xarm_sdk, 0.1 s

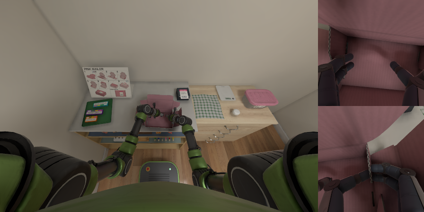R 549 -119 896, 59 -4 -80, -9 -100 -2, 0, tips 0 -8 127, 12 7 129, -12 8 130. L 541 32 906, 29 -1 -96, -2 -100 0, 84, tips 0 53 145, 12 -48 146, -12 -47 148. Base. Head 0 57. Camera 103 0 1753, 54 0 -84, 0 -100 0
right.set_servo_cartesian([548.6, -118.7, 895.8, -178.7, -36.5, -5.8])
right.set_gripper_position(0)
right.move_thumb(0.0, -7.7, 127.5)
right.move_index(11.5, 6.8, 129.0)
right.move_middle(-11.5, 7.5, 130.3)
left.set_servo_cartesian([541.1, 31.5, 906.0, 179.8, -16.7, -1.3])
left.set_gripper_position(566)
left.move_thumb(0.0, 53.3, 145.2)
left.move_index(11.5, -48.0, 146.4)
left.move_middle(-11.5, -47.3, 147.9)
base.move(0.0, 0.0, 0.0)
head.move(0.0, 57.3)

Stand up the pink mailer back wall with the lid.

right.set_servo_cartesian([546.8, -118.8, 889.9, -178.6, -36.2, -5.8])
right.set_gripper_position(2)
right.move_thumb(0.0, 0.5, 122.2)
right.move_index(11.5, 1.0, 126.9)
right.move_middle(-11.5, -1.4, 124.6)
left.set_servo_cartesian([538.5, 38.1, 919.6, 175.7, -16.8, -1.4])
left.set_gripper_position(438)
left.move_thumb(0.0, 41.8, 141.2)
left.move_index(11.5, -36.4, 136.4)
left.move_middle(-11.5, -39.4, 140.9)
base.move(-0.1, 0.1, 0.0)
head.move(0.2, 57.3)
